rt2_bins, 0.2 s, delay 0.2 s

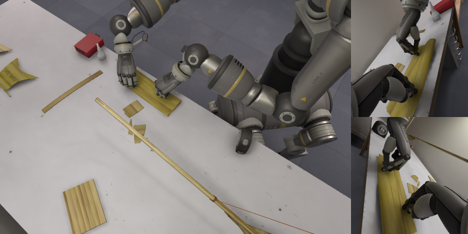R 646 22 762, 1 18 -98, -4 98 18, 0, tips 12 45 100, 18 39 104, 3 41 104, -10 38 102, -23 40 92. L 540 76 761, 2 0 -100, -99 -14 -2, 0, tips 13 -40 102, 19 -37 104, 5 -38 104, -8 -34 48, -18 -34 44. Camera 578 566 1466, -8 -48 -87, -99 14 1

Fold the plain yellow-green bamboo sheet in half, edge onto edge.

0 122 125 144 122 128 116 254 128 128 128 128 128 128 128 128 128 128 128 128 128 128 128 128 128 128 128 128 128 254 128 128 128 128 128 128 128 128 128 128 128 128 128 127 128
